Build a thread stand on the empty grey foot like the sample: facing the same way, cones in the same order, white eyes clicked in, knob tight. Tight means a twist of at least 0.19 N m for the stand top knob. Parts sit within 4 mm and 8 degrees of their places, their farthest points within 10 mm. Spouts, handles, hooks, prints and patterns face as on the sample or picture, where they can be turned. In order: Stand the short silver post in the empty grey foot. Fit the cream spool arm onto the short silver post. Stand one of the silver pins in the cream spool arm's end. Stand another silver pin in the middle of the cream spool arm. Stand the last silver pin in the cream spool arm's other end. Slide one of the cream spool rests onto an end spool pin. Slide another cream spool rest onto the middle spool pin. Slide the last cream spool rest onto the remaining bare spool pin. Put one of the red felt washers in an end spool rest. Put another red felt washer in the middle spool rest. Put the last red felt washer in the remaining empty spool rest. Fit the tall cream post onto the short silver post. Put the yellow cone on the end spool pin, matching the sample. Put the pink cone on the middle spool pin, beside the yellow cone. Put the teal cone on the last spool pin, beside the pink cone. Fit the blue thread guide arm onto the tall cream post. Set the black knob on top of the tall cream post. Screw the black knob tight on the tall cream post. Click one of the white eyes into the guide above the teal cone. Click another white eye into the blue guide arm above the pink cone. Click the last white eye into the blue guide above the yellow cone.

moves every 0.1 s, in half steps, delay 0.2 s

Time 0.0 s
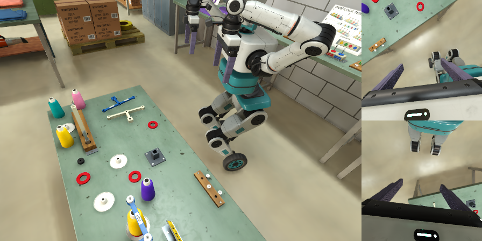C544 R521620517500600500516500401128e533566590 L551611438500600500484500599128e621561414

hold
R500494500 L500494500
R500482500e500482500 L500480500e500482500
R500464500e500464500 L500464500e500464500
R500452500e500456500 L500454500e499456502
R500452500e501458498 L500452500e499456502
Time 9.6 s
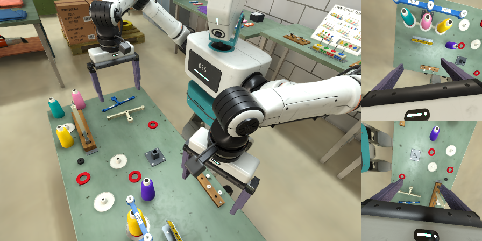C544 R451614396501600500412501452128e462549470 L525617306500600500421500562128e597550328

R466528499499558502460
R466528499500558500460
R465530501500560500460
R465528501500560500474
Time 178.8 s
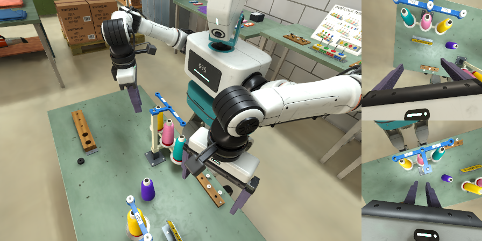C544 R465622384516599501503501400027e453570456 L525617306500600500421500562128e597550328

R435540490498536490521
R437540489498534490500
R437542489497534492500
R438542487497536492500
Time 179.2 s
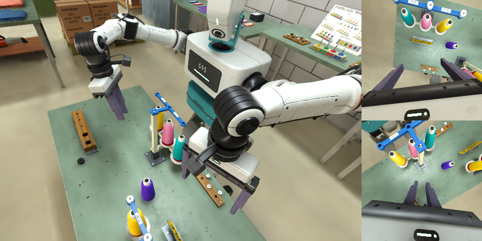C544 R452630382522597496480501402027e450577457 L525617306500600500421500562128e597550328

R437542489497536492500
R438544487496534494500
R438546487494536493500
R438546487494536493500
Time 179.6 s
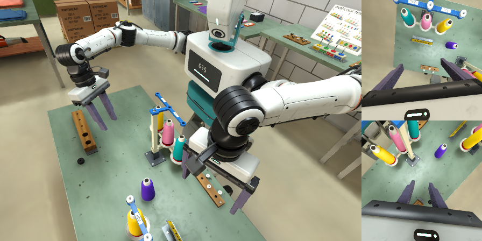C544 R439639379526596487454501411048e448584457 L525617306500600500421500562128e597550328

R440548488494536493500
R443550487492534492500
R442550489492534494500
R442552489493536495500
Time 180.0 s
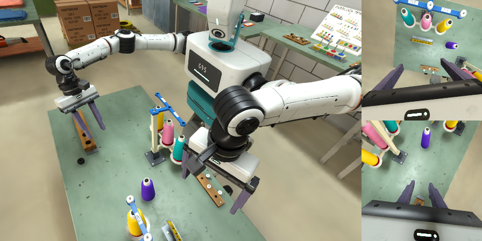C544 R426650376527593475432501427048e447592456 L525617306500600500421500562128e597550328

R444554488493536495500
R447556487491536496500
R449560487491536496500
R452562491491534496500
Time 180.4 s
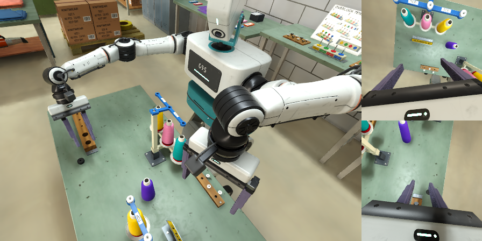C544 R414662373523590463415501448048e447600455 L525617306500600500421500562128e597550328

R459566489490534498500
R467566491490534498500
R474564494492532499500
R484550496494524500500
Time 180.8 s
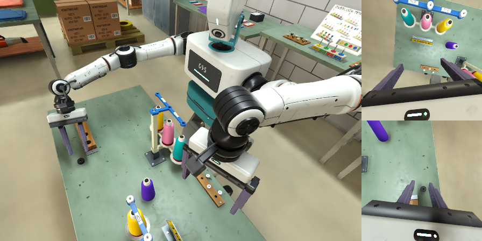C544 R405676371515587452404501471048e447609457 L525617306500600500421500562128e597550328

R493534497496516500500
R498516499
hold
hold
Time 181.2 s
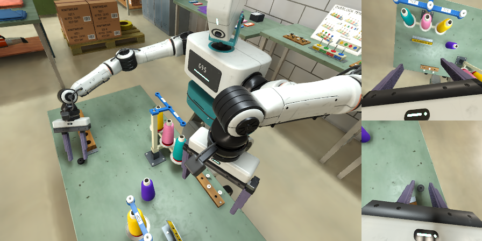C544 R403684371509585448401500484048e446613461 L525617306500600500421500562128e597550328

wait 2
R499512502
R499524502
R500526500
R500522500
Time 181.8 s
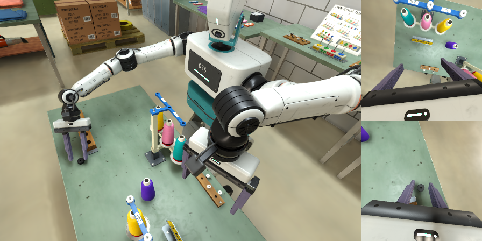C544 R402686371509585448401500484048e446615461 L525617306500600500421500562128e597550328

hold
R500504500
hold
R500500500500500500460
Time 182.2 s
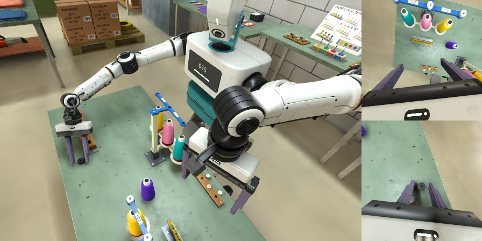C544 R402690371509585448401500484048e447616460 L525617306500600500421500562128e597550328

R500500500500500500460
R500500500500500500460
hold
R500500500500500500462
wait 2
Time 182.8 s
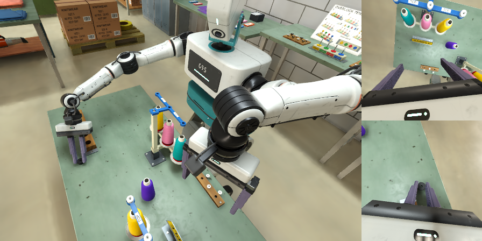C544 R402690371509585448401500484025e447616460 L525617306500600500421500562128e597550328

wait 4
R504478500500496500500
R513454501500488500500
R531430504500478500500e487456525
R553418507500470500500
R568412509500466500500
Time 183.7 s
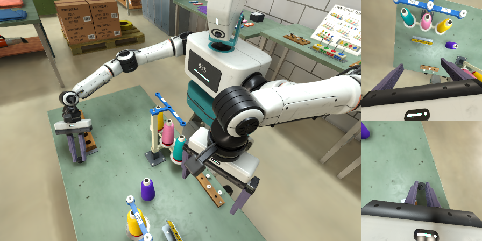C544 R405683371511585448402500478025e445611463 L525617306500600500421500562128e597550328

R574416509500464500500
R579418509501464498500
R580420510501464498500
R580422510501464498500
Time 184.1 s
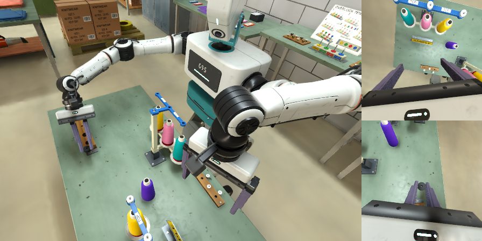C544 R419665373523585453411499454025e442601470 L525617306500600500421500562128e597550328

R582424511501466498500
R584424511500466500500
R582426511500464500500
R582428511501464498500
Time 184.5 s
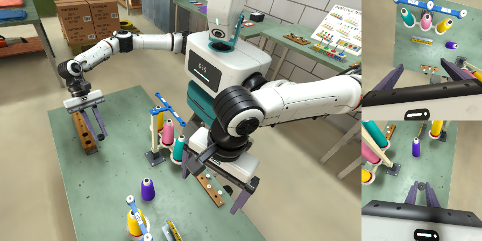C544 R437648376534585461426499433025e442593472 L525617306500600500421500562128e597550328

R584428511501466498500e509458484
R586428512500466500500e511456485
R586430512500464500500e512466481
R586430512500464500500
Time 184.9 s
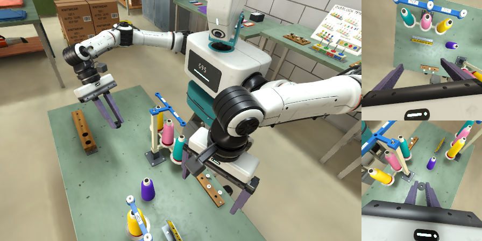C544 R455631378543585471446499416025e444585470 L525617306500600500421500562128e597550328

R586434512500466500500
R586440512500466500500
R582450512501468498500
R560480508501478498500
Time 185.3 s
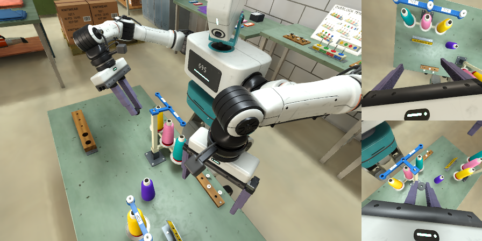C544 R474616381549586483470498405025e447578464 L525617306500600500421500562128e597550328

R534506506500488500500
R514510504501494498500
hold
hold
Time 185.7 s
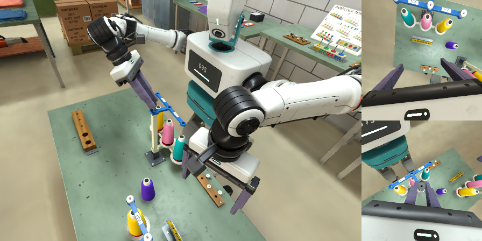C544 R486613383551586491485499401025e449577461 L525617306500600500421500562128e597550328

hold
hold
R501508498499500502500
R503512499
R502514501499500502500
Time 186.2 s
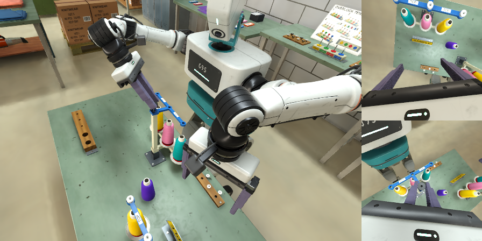C544 R486614383551586491485499401025e449578461 L525617306500600500421500562128e597550328

R500516500
R500516500
R500514500
hold
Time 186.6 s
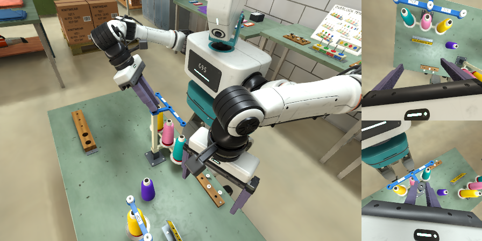C544 R486617383550586491485498401025e448579461 L525617306500600500421500562128e597550328

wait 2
R498504499
R499502497500500500515
R501502498
hold
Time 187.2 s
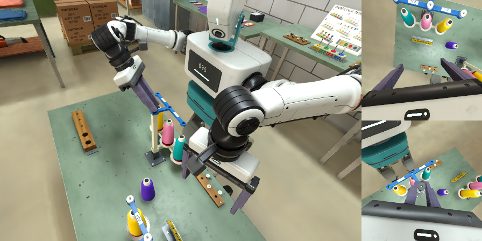C544 R486617383550586491485499401025e448579461 L525617306500600500421500562128e597550328

R500502500
hold
hold
hold
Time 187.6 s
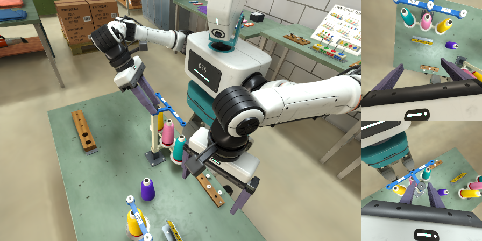C544 R486617383550586491485498401040e448579461 L525617306500600500421500562128e597550328

R500500500501500507500
R498502499502500516500
R498504499504500526500
R497504501506500533500
R497504501506500537500e527450487
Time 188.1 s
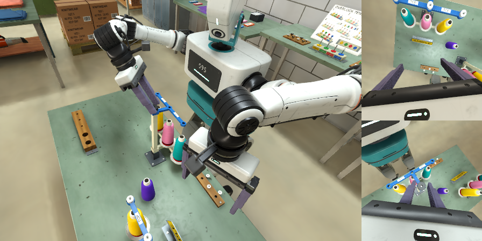C544 R486618383543590492486498401040e450575460 L525617306500600500421500562128e597550328

R497504501506502537500
R496504500506502537500
R496502500505500535500
R497500501504500526500
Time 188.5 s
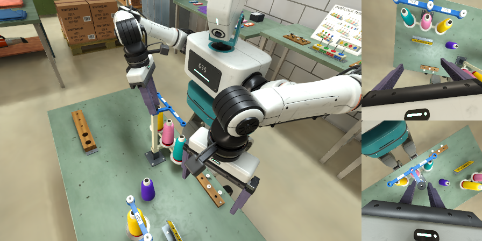C544 R485619383517599496485499401040e456565457 L525617306500600500421500562128e597550328

R497500501504500517500
hold
R500500500501500503500
hold
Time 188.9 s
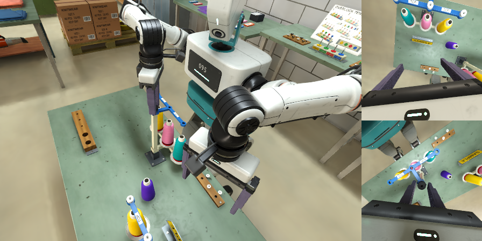C544 R484619383499600499486499401040e460561454 L525617306500600500421500562128e597550328

R500500500
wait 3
R499502502
hold
hold
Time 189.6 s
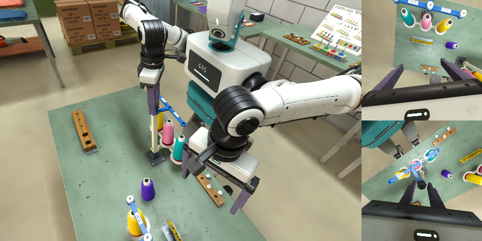C544 R484619383499600499485499401040e460561454 L525617306500600500421500562128e597550328

hold
R500500500500456500500
R500500500500410500500
R500500500502394501500e492520492
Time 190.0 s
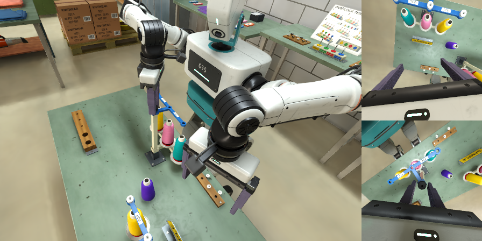C544 R484619384499600499498499400040e459562454 L525617306500600500421500562128e597550328

R500500500502394501500
R503500499502394501500
R500500500502394501500
R500500500502394501500
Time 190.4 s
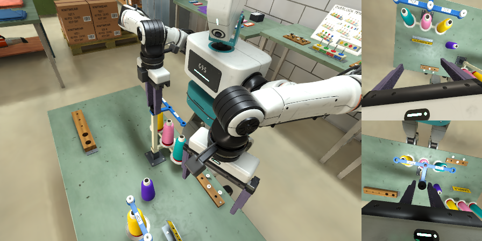C544 R484619383499600499571500430040e457568452 L525617306500600500421500562128e597550328

R500500500500394500500e494518493
R500500500499392502500
R500500500501400503500
R500500500502438501500
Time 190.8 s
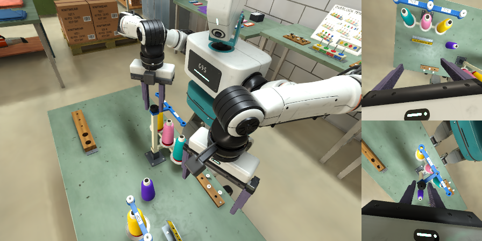C544 R484619383499600499600501503040e456572450 L525617306500600500421500562128e597550328

hold
R499500502500498500500
R500500500500500500460
R500500500
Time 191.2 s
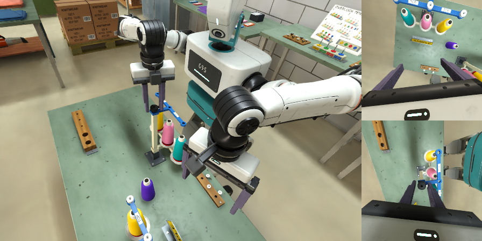C544 R484619384499600499595501530040e456574450 L525617306500600500421500562128e597550328

hold
hold
hold
hold
hold
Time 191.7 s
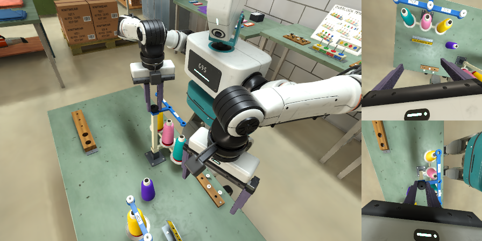C544 R484619384499600499595501530027e456574450 L525617306500600500421500562128e597550328

hold
R500500500500546500500
R500500500498592499500e505478509
R500500500498608499500e511460515
R500500500500610500500e515454517
R500500500500610500500
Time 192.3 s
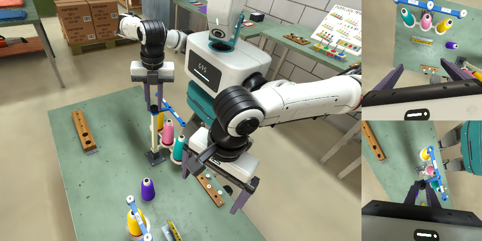C544 R484619383499600499597501476027e457569452 L525617306500600500421500562128e597550328

R500500500500610500500
R499500502500610500500e513472510
R499500502500610500500
R499500502500610500500
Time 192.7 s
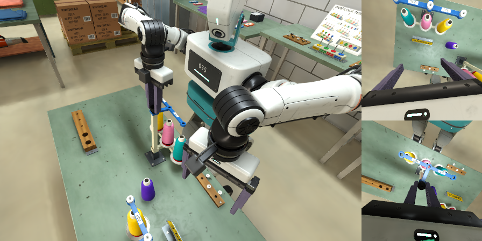C544 R484619383499600499557499418027e459562454 L525617306500600500421500562128e597550328

R499500502501608498500e517472507
R499500502501608498500
R499500502501610498500
R500500500501610498500
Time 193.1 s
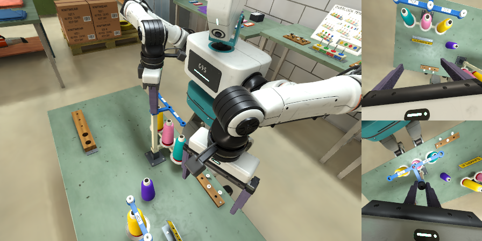C544 R484619383499600498478498403027e462556456 L525617306500600500421500562128e597550328

R502500501501610498500
R502500501501610498500
R501500503501608498500
R502500501501608498500
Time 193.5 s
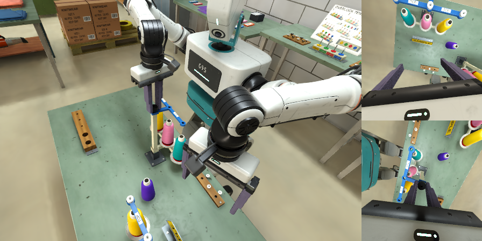C544 R484619383499600498408498461027e466551457 L525617306500600500421500562128e597550328

R502500501501610498500
R500500500499610497500e532470502
R500500500498610499500
R502500501500610500500
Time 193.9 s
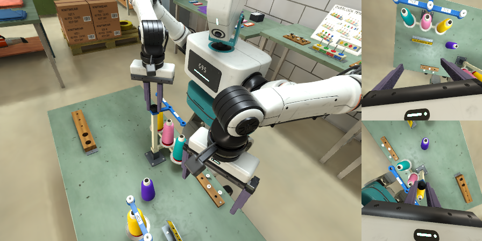C544 R484619383499600499405499531027e472545458 L525617306500600500421500562128e597550328

R500500500500608500500
R500500500501608498500
R499500502501610498500e545474497
R499500502500610500500
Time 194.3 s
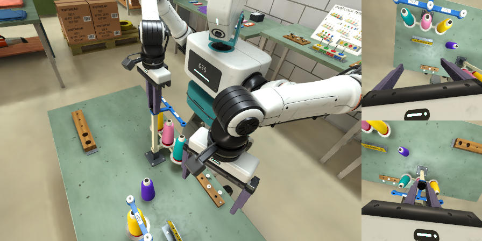C544 R484619383499600499459501591027e480540458 L525617306500600500421500562128e597550328

R499500502500608500500e528488496
R499500502500608500500e504500495
R499500502501610498500e507498494
R500500500501610498500
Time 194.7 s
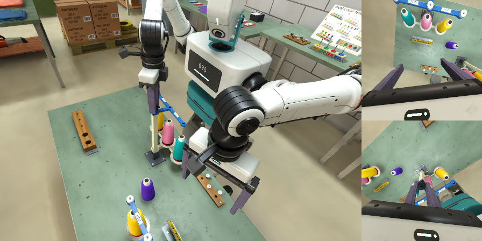C544 R484619383499600498539502592027e486536458 L525617306500600500421500562128e597550328

R502500501501602498500
R502500501501562498500
R502500501503522499500
hold
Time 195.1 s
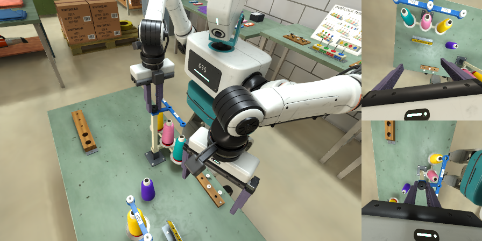C544 R484619383498600498592502539027e492534457 L525617306500600500421500562128e597550328

hold
R500500500501500498510
hold
hold
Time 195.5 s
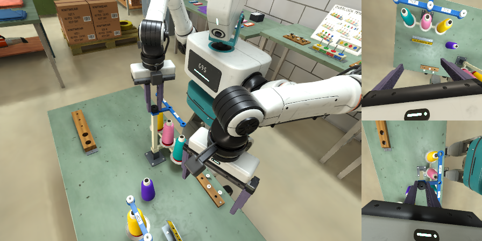C544 R484619383498600499594502535027e492534457 L525617306500600500421500562128e597550328

hold
R500500500500492500500
R499500502500454500500
R499500502500416500500
